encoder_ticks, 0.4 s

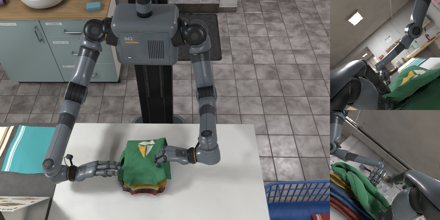R joints 45 23 -3 41 112 -97 -93, 614 -123 75, -4 79 -62, -3 62 79, 75, tips 16 34 124, 30 118 118, 6 133 117, -20 129 111. L joints 24 14 4 90 90 -91 -67, 561 83 110, 3 -64 -77, -2 77 -64, 0, tips 16 -36 125, 24 -52 125, 6 -51 125, -13 -48 121. Torso joints 718. Base. Camera 1189 177 1284, -60 -6 -80, -6 100 -3
2559,2311,2017,2512,3321,947,985,75,16,34,124,30,118,118,6,133,117,-20,129,111,2319,2206,2096,3068,3069,1014,1289,0,16,-36,125,24,-52,125,6,-51,125,-13,-48,121,718,0,0,2048

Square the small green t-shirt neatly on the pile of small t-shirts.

2576,2306,2018,2470,3313,939,961,77,16,35,124,32,126,113,6,133,116,-20,129,111,2319,2206,2096,3068,3069,1014,1289,0,23,-78,102,22,-26,112,6,-38,118,-13,-47,121,718,0,0,2048
